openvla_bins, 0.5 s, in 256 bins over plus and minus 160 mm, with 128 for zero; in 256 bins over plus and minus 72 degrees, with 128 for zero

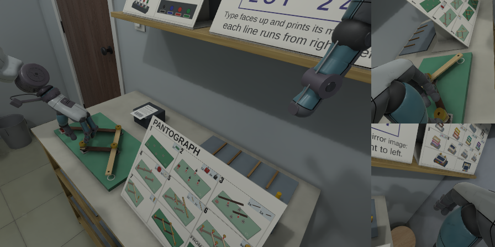R 187 -21 199, -5 82 57, 100 0 9, 119, tips 21 -14 152, 30 130 154, 6 130 155. L -409 51 780, -6 82 58, -100 -7 0, 32, tips 21 -32 153, 34 -84 155, 9 -84 155. Base. Camera 609, 6 -81 -58

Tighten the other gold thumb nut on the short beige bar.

128 128 128 128 128 128 255 128 128 128 128 128 128 128 128 128 126 144 138 128 126 127 61 128 126 129 128 130 128 128 129 128 128 128 128
